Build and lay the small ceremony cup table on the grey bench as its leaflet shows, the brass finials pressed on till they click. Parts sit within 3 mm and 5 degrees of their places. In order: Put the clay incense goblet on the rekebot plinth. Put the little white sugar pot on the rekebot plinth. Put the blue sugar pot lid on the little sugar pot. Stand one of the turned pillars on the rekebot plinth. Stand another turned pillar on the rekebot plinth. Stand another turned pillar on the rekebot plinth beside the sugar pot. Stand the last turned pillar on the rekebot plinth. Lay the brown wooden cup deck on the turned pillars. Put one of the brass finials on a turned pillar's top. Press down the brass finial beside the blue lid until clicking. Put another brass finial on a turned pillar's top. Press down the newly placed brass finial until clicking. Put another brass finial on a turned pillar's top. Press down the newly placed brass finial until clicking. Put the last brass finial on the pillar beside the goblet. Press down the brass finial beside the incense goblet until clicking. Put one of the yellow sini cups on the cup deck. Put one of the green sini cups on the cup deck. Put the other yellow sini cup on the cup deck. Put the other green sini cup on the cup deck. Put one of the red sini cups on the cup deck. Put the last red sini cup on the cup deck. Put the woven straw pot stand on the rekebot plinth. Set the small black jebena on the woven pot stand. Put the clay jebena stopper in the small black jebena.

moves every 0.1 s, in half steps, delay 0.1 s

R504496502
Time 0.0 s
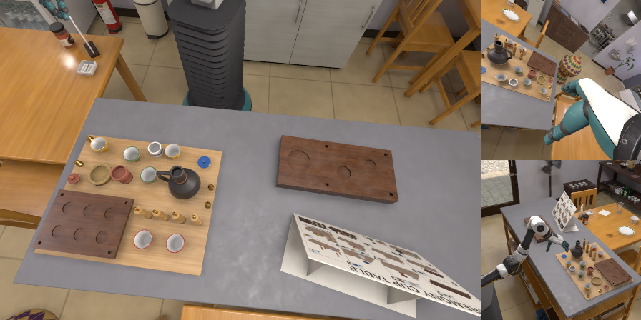C566 R402593400500600500463500407096t515488623i521606624m504606625r487607622l472604602e422608467

hold
Ri501500500r500489501l500498501
Ri502500500m501500500r500458494l502476507
R501498502i502500500m502500500r502437467l506446496
Rm502500500r503450448l507440468
Rl505462455
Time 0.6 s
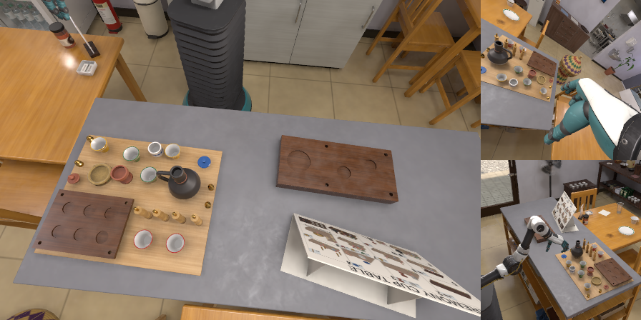C566 R402593400500600500463500407096t515488623i523605624m505606625r489549602l476561605e422608467

Rl501489465
Rl500500486
Rr500501495l500501494
R504490502
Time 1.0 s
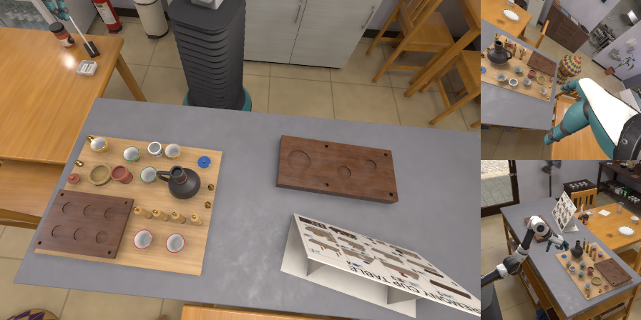C566 R402593400500600500463500407096t515488623i523606624m506606625r490539570l478538562e422608467

R504472505e501476504
R505454506498500501500e502456509
R505438506e502440512
R504444502e500440510
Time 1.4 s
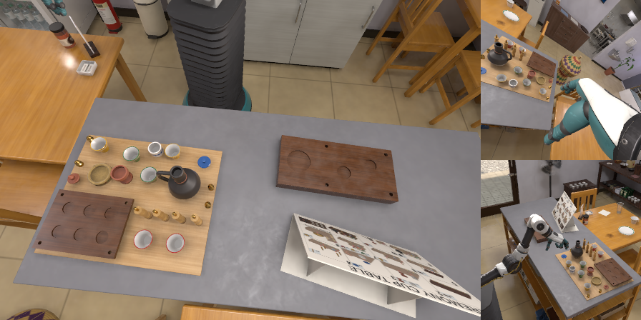C566 R402587401500600499463499407096t515488623i523606624m506606625r490540566l478539560e422601468

R502452499e498444510
R500466497e499458506
hold
hold
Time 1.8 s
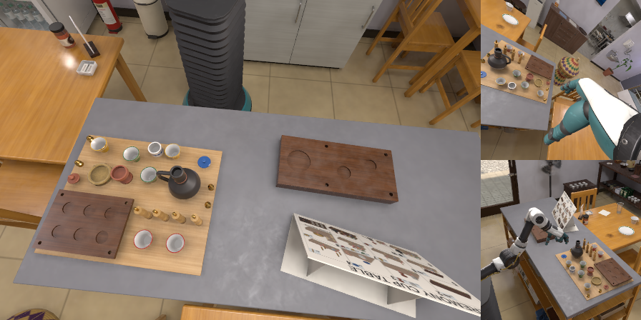C566 R402579401500600500463500407096t515488623i523606624m506606625r490540566l478539560e422592470

hold
R504496502500500500500
hold
hold
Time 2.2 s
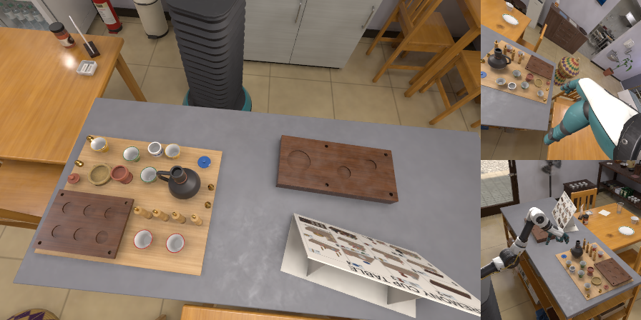C566 R402579400500600500463500407096t515488623i523606624m506606625r490540566l478539560e422593470

B501501502
B504502509
B509505520
R505498496 B515509532
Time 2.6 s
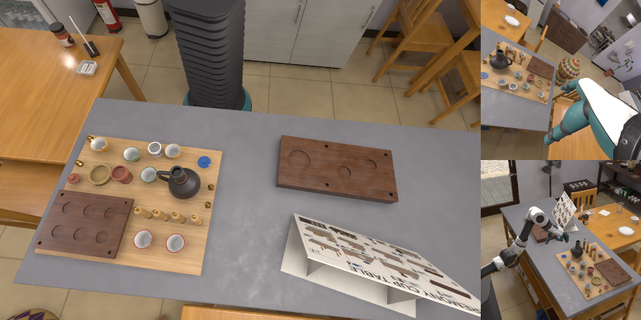C566 R408579396500600499466499406096t515488623i523606624m506606625r490540566l478539560e424593467

B520512542
B525515551
B528518560
B532520569
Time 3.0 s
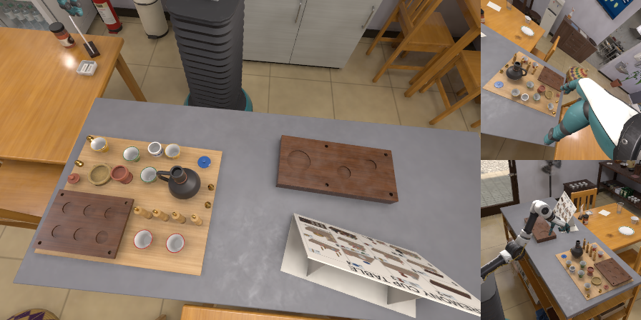C566 R429579378500600500479500402096t515488623i523606624m506606625r490540566l478539560e438592450

B534522574
B536523578
B537525581
B537525582
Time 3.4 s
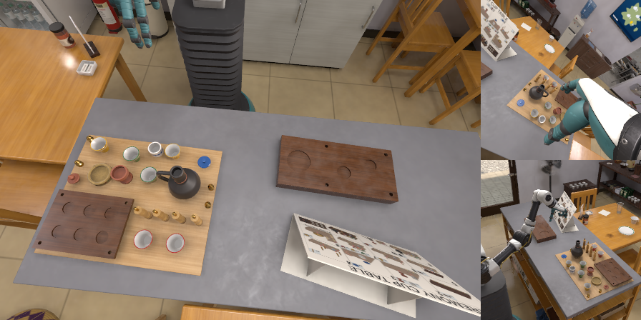C566 R470579357500600500502500400096t515488623i523606624m506606625r490540566l478539560e463592429

B537524580
B536523578
B534522575
B531520569
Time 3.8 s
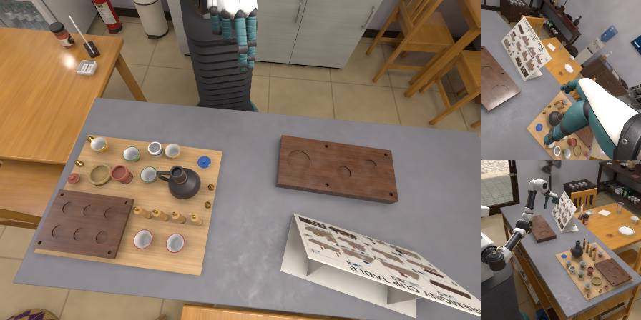C566 R521579345500600500527500404096t515488623i523606624m506606625r490540566l478539560e492593414

B529518562
B525516553
B520513543
B515509533
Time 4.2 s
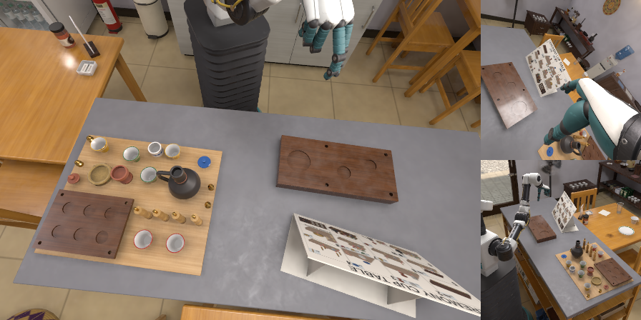C566 R550579344500600500539500408096t515488623i523606624m506606625r490540566l478539560e515593407

B510505521
B505503511
hold
hold
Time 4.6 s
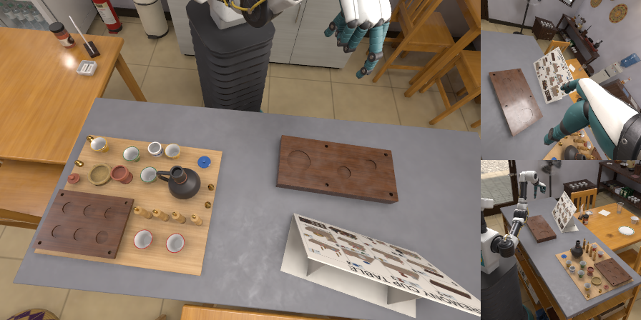C566 R558579344500600500543500410096t515488623i523606624m506606625r490540566l478539560e521593406

hold
hold
hold
hold
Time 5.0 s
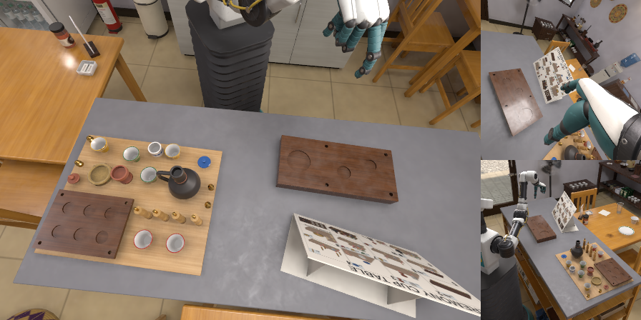C566 R557579344500600500543500410096t515488623i523606624m506606625r490540566l478539560e520593406

hold
hold
R484500490t500509501i500488501m500491500
R463504470500498500500t500512501i500485501m500488500
R439510449500496500500t500514501i500487500m500488500
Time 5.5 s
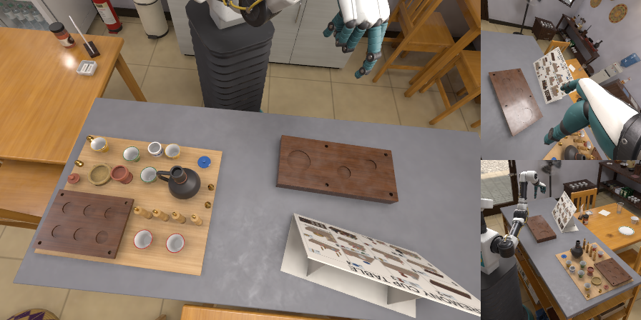C566 R556579343500600500543500410091t515493624i523598626m506601625r490540566l478539560e518593404

R423514436500496500500t500512500i501490500m500488500
R414516431500496500500t500506500i501495500m500489500
R409516432500496500500t500505500i500496500m500495500
R407518436500496500500
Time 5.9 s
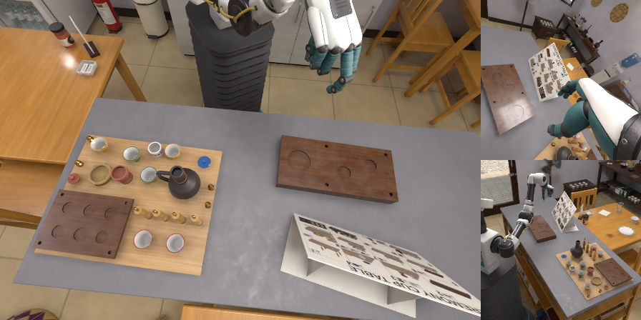C566 R539583328500600500546500411064t515506624i524585625m506586625r490540566l478539560e509595395

R406522437500496500500t500510500i499495500m500497500r500500498l500501498
R405524440498494501500t500503500i500498500m500498500r500500499l500501500
R405526446t500509500i500496500m500494499r500500498l501500498
R405528449500496500500t500497500i500502500m500501500r500500501l501500501
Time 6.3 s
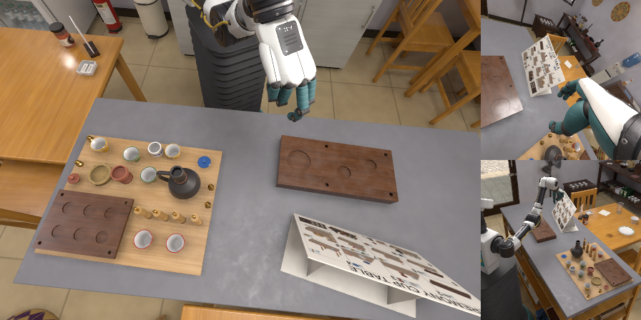C566 R520588316500600500549500413055t515513625i523582625m506583625r490540565l479539559e496598387

R403530453499496498500m500501500
R400532455499494498500l500500501
R398536459498494501500m500501500
R399538464
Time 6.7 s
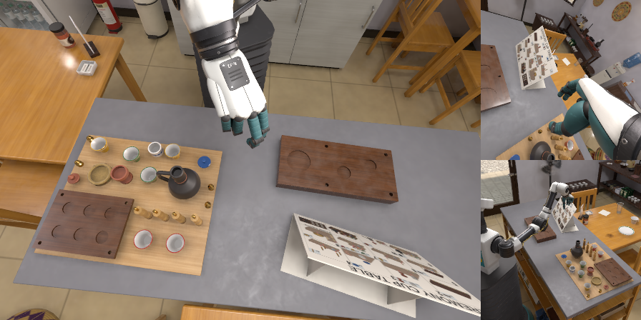C566 R500595306500600500552500415059t515510624i523584625m506584625r490540566l479539559e483602382

R400540468500496500500
R401542472500494500500
R399544476
R397544480500496500500
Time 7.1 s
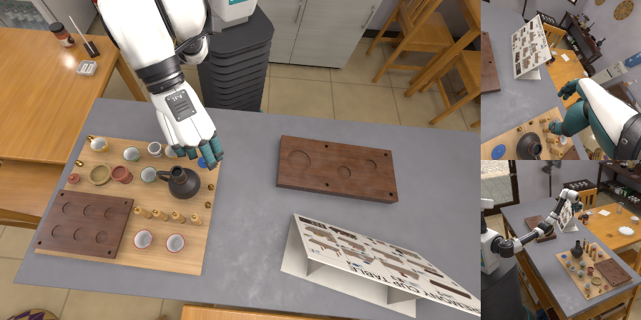C566 R483603300500600500555500416060t515510625i523584625m506584625r490540566l479539559e469606379

R398546485500496500500
R397548490499496498500
R397552493498496501500
R398552498498494501500
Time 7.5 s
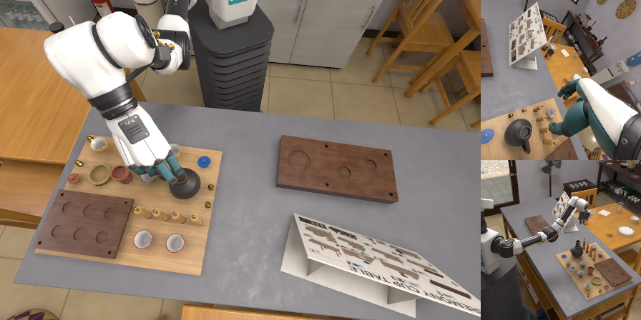C566 R462613297500600500557500418060t515510625i523584625m506584625r490540566l479539559e455611379

R400554501
R400556506500496500500
R399558509500496500500
R400558513500496500500
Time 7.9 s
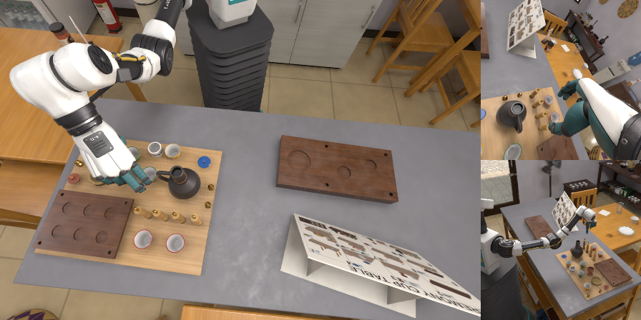C566 R442624296500600500560500420060t515510624i523584625m506584625r490540566l479539559e441616381

R403558517500496500500
R407556518500496500500
R413554519500496500500
R429544517
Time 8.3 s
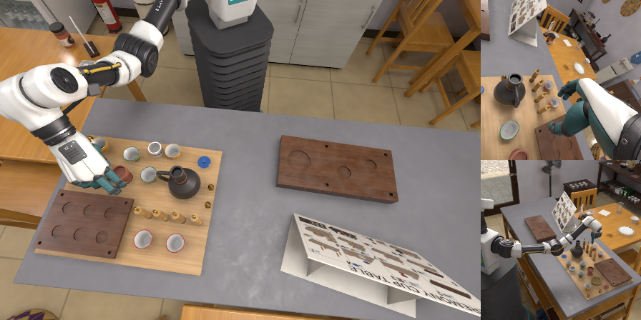C566 R421638299500600500562500422060t515510624i523584625m506584625r490540566l479539559e430619385

R449530513
R476514509
R493502508500498500500
hold
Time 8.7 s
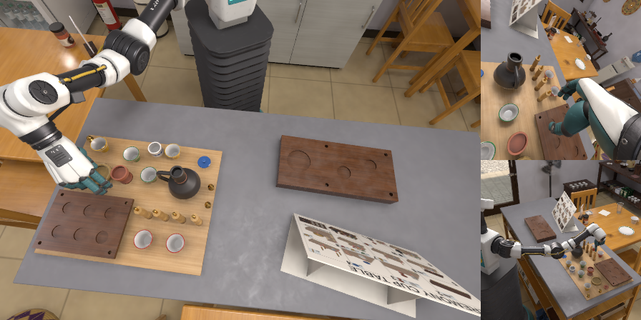C566 R414642300500600500563500422060t515510625i523584625m506584625r490540566l479539559e426618386

hold
hold
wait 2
R503494507
R505492509
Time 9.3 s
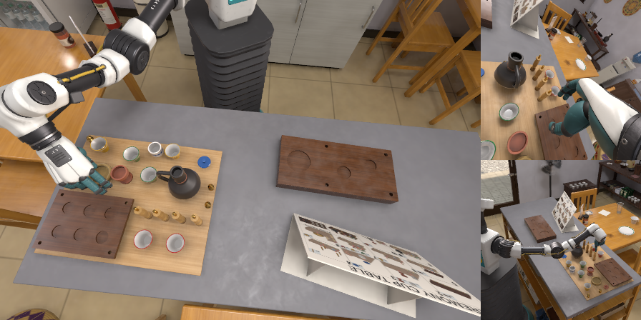C566 R414642300500600500563500423060t515510625i523584625m506584625r490540566l479539559e426618386

R503494510
hold
hold
hold
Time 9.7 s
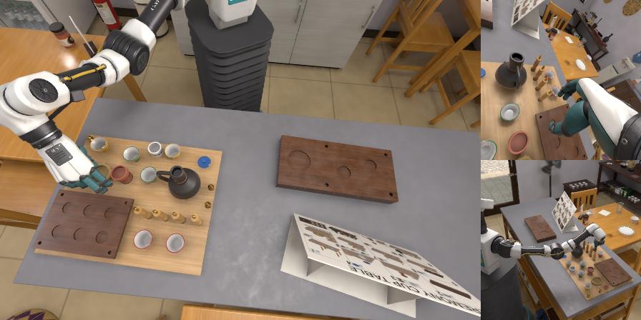C566 R414642300500600500563500423060t515510624i523584625m506584625r490540566l479539559e425619387

R497510515498494501500t500497500i500503500m500503500
R490526526498486501500
R479548540500476500500t500497500
R475560549499468498500
R471574554500464500500
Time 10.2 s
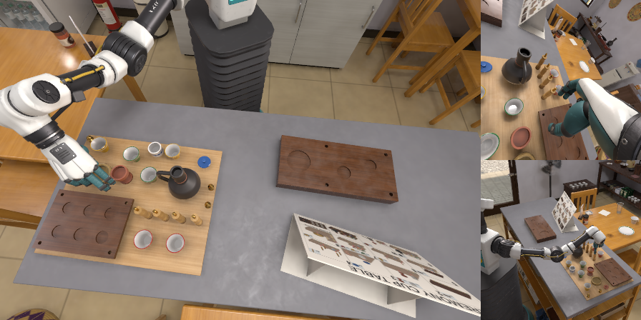C566 R411649305500600500571500430065t515507625i523587625m506587625r490540566l479539559e418625392

R473580555500464500500
R474580554502466499500
R476576550500468500500
R485564535500478500500
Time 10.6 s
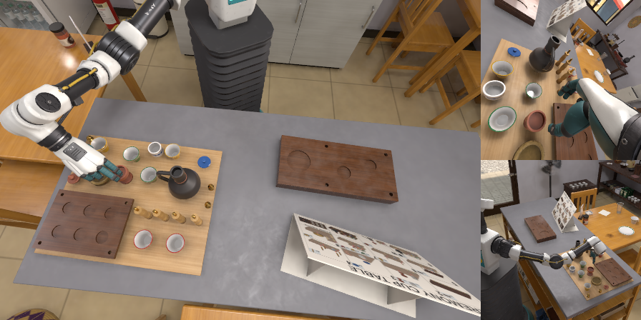C566 R406665314500600500586500449066t515507625i523587625m506587625r490540566l479539559e411629398

R492548522500488500500
R500524510
hold
R504496505
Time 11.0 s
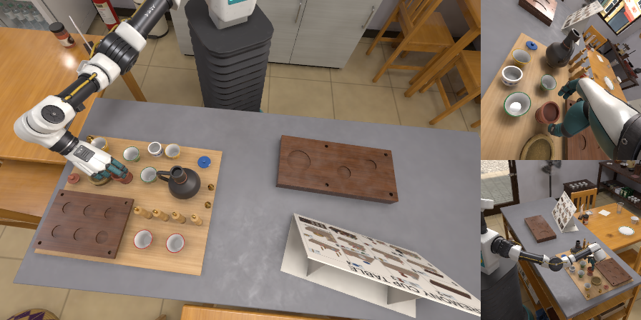C566 R404673317500600500590500456066t515507625i523587625m506587625r490540566l479539559e411631399

hold
hold
R501510504
R501524504
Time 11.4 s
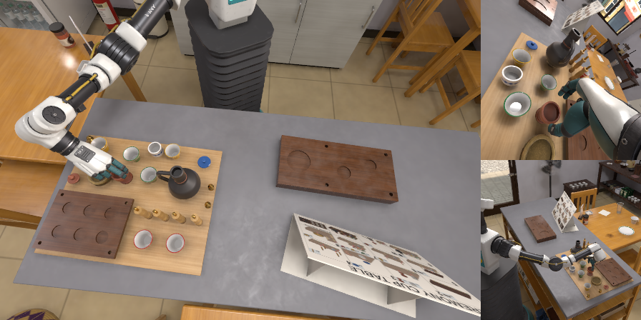C566 R404674317500600500590500456066t515507625i523587625m506587625r490540566l479539559e411631399

R501536504
R502536506
R502532506
R502522506
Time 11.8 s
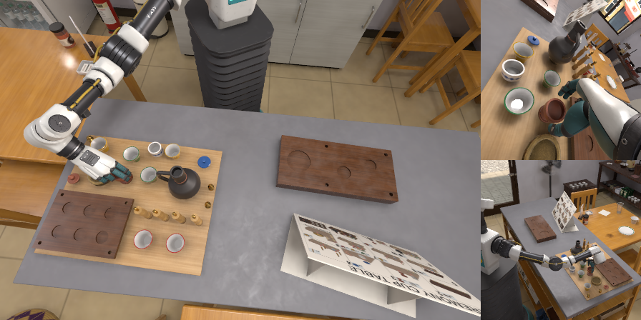C566 R404682317500600500590500456066t515507625i523587625m506587625r490540566l479539559e413632398

R502508506
R505500506
hold
hold
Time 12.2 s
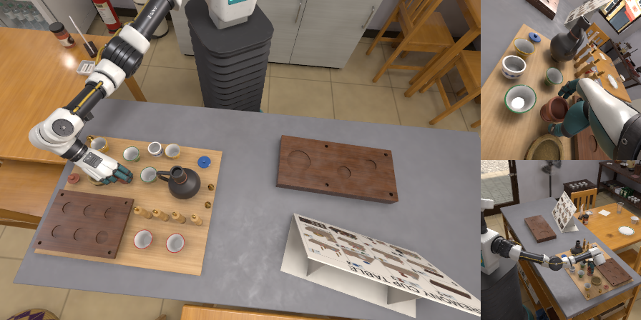C566 R404683317500600500590500456066t515507625i523587625m506587625r490540566l479539559e414633397

R502496506
hold
hold
Rt500505500i500495500m500495500
hold
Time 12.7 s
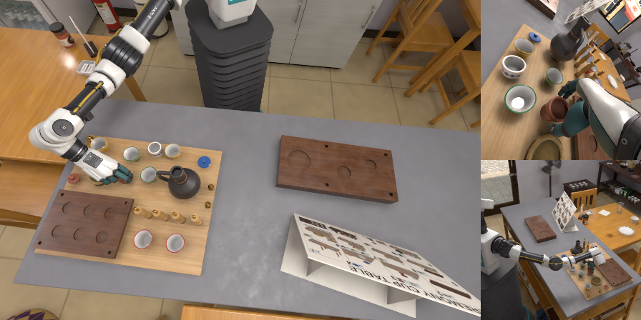C566 R404684317500600500590500456064t515507625i523586625m506586625r490540566l479539559e414633397

Ri500495500m500495500
Rt500504500i500495500m500495500
Rt500504500i500495500m500495500
Rt500504500i500495500m500495500
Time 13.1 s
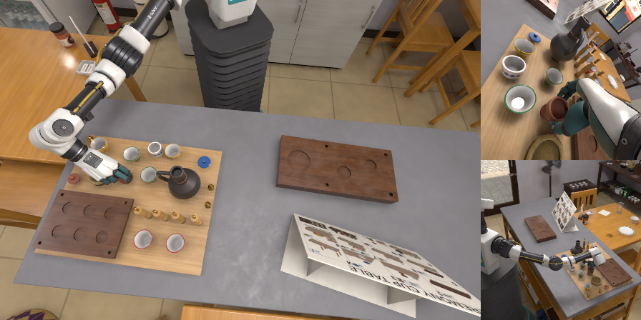C566 R404684317500600500590500456052t515512625i523579625m506579625r490540566l479539559e414633397

Rt500499500i501500500m500495500
Rt500504500i500498500m500499500
Rt501512499i500495500m500497499r500500498l500500498
Rt501519497i499492499m500494498r500500497
Ri499492499m500493498r500500497l501500497
Rt501519497i499489498m500490498r500500497
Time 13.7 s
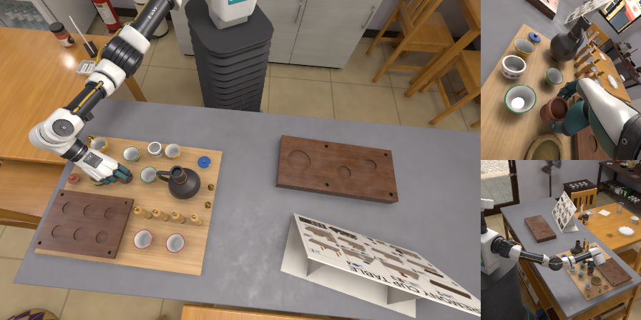C566 R404684317500600500590500456049t515514624i524578626m506578625r490540563l479539557e414633397

R503482507t501518497r500500497l501501498
R505460506r500500497l500500498
R512434508r500500497l500500498
R531412513
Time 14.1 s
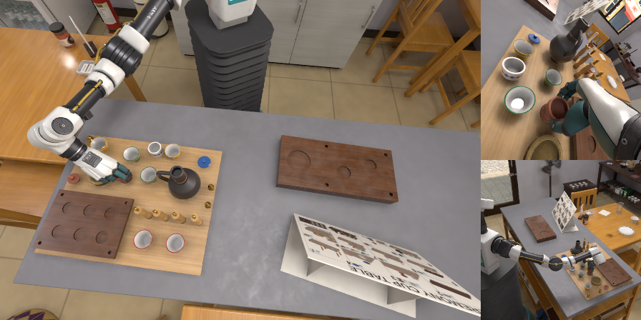C566 R404680317500600500590500456048t515514624i524577625m506577625r490540560l479540555e412632399

R558412520499502498500i499490499r500501497l500501498
R585430526
R603450530500504500500
R612464530502504499500m500493498r499501499l500501498
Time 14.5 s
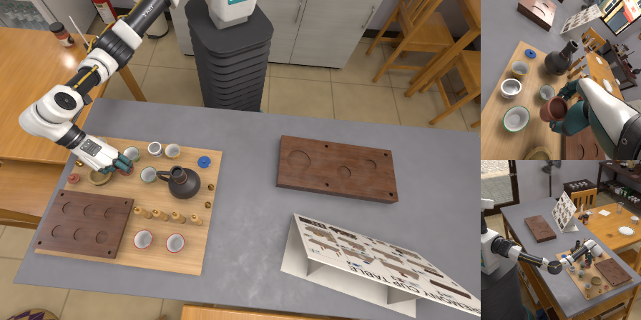C566 R419664321499600500589501455048t515514624i524577626m506576625r491541557l479540553e403632407

R613468529
R615472525500504497500
R614474521r500501499
R617478514499504498500
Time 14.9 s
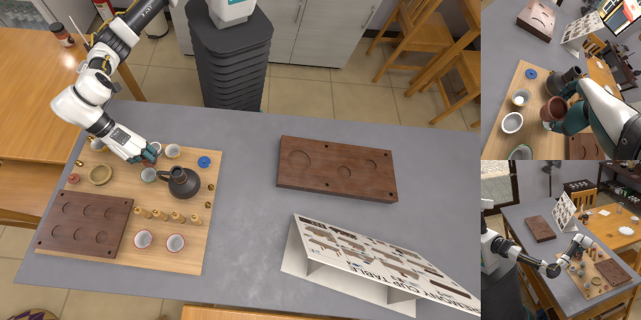C566 R438660325500600500588500453048t515514624i524577626m506576625r490542557l478541551e403636409

R617480508
R618484500500504500500
R619488494
R620492486500504500500
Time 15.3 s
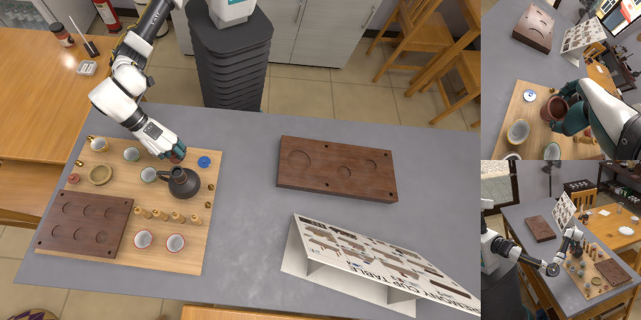C566 R460657326500600500587500451048t515514624i524577626m506576625r490542556l478541551e422649401

R617494480
R615498474500504500500
R613500471
R613502468500504500500
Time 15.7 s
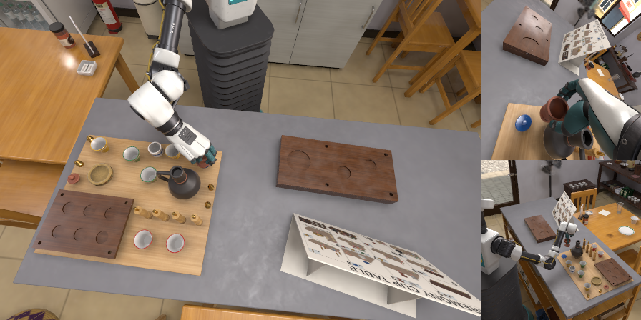C566 R483657322500600501586500449048t515514624i524577626m506576625r490542556l478541551e450654394

R610504468
R606504469497504500500
R585510475
R556522483
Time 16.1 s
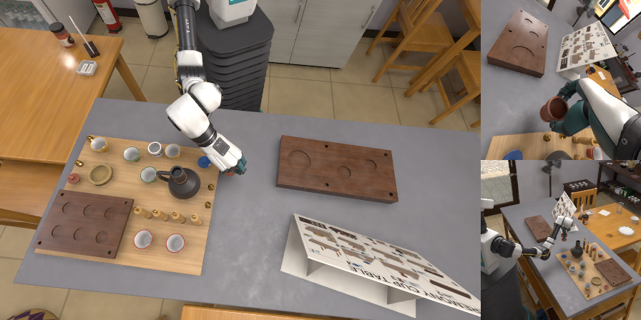C566 R504659315500600501585500447048t515514624i524577626m506576625r490542556l478541551e472650392

R525524493
R507514499
hold
hold
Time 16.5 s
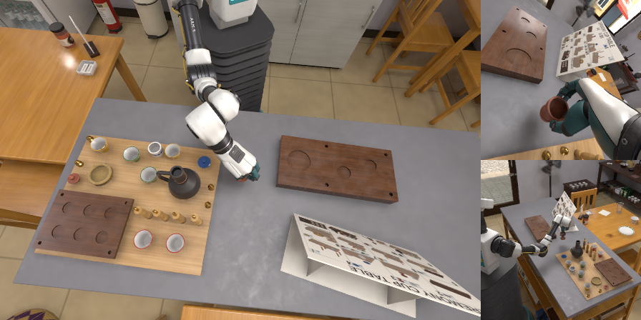C566 R509663313500600500585500447048t515514624i524577626m506576625r490542556l478541551e474650393

hold
hold
hold
R500496500
hold
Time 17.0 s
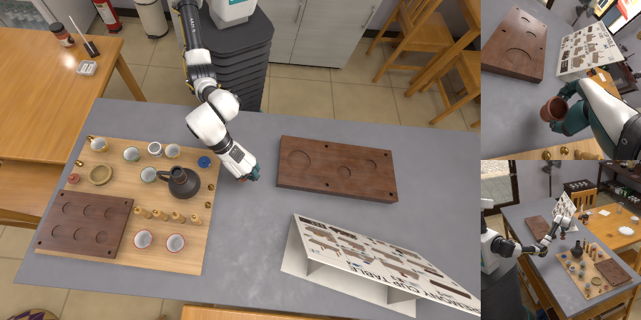C566 R509663313500600500585500447048t515514624i524577626m506576625r490542556l478541551e474650393

hold
hold
hold
B501505498
B503515495
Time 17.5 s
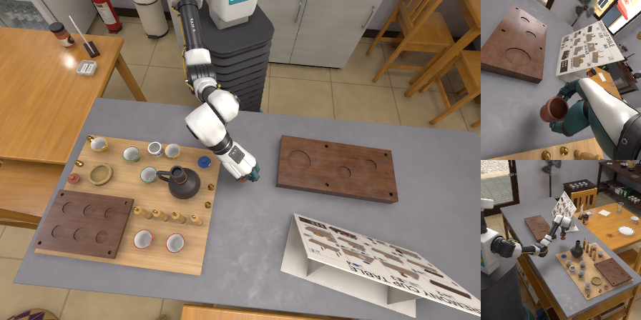C566 R509663313501600500584499446048t515514624i524577626m506576625r490542556l478541551e475650393

B505526491
R512494506500500503500 B506537488
B508546485
B510554482
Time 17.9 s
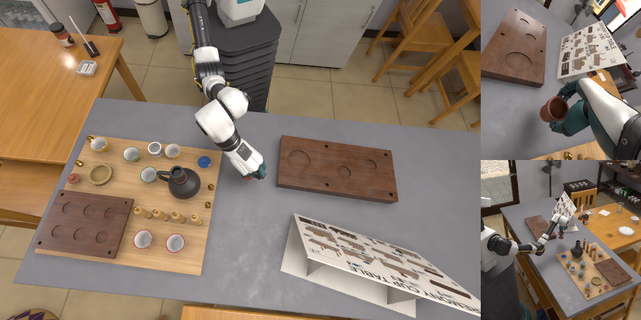C566 R520663317500600500582500443048t515514624i524577626m506576625r490542556l478541551e487650398

Rt503518497r500501500 B511560480
B512565478
R500496503 B513567477
B514568476
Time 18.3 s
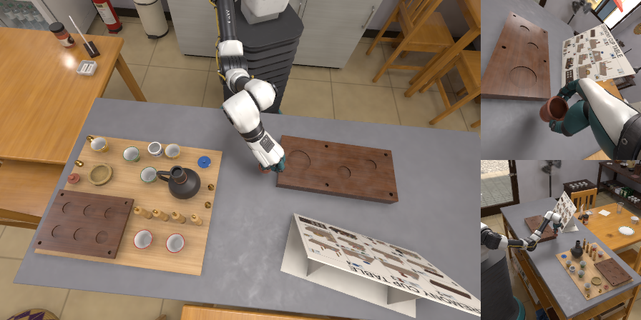C566 R533663322500600500579500439048t516514624i524578626m506576625r490543556l478541551e507650405

B513567477
Rt500518497i498489498 B512565478
B511560480
B510554482
